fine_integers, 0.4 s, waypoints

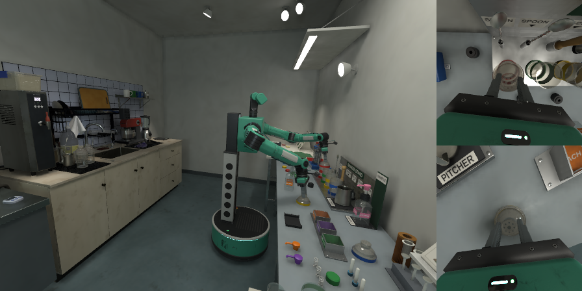R 460 -486 61, 20 -6 -98, -32 -95 0, 35. L 700 63 172, 22 -4 -97, -17 -99 0, 35. Base. Camera 213 -1768 605, -25 95 -20, 96 27 4
46016,-48650,6142,30516,-5084,3277,3516,69968,6349,17198,30924,-2649,3499,3522,0,0,0

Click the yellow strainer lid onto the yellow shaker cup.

46183,-48643,9754,30493,-5077,3180,2222,69879,6290,17851,30980,-2679,3312,2163,-2,-35,-2
